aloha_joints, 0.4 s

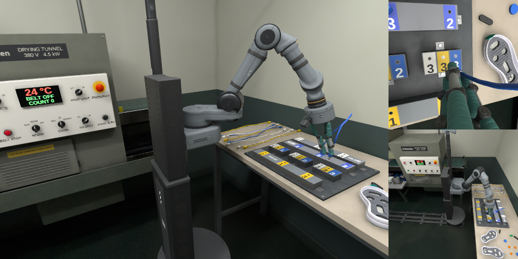R joints 39 6 22 121 -5 21 -94, 469 -385 979, 23 -23 -94, 64 -69 33, 16. Torso joints 792. Base. Camera -355 -874 1385, 39 86 -34, 90 -43 -5
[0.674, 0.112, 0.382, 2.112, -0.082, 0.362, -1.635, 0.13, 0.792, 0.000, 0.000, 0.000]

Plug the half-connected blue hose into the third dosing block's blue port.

[0.748, 0.037, 0.483, 2.148, 0.042, 0.097, -1.676, 0.00, 0.792, 0.000, 0.000, 0.000]
